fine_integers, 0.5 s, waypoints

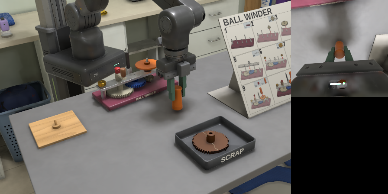R 666 -176 59, 0 0 -100, 32 95 0, 28. Camera 1176 -895 543, -58 65 -48, 77 63 -7
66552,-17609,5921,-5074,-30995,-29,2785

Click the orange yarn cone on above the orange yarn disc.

54159,-12198,15892,-4817,-31046,45,17
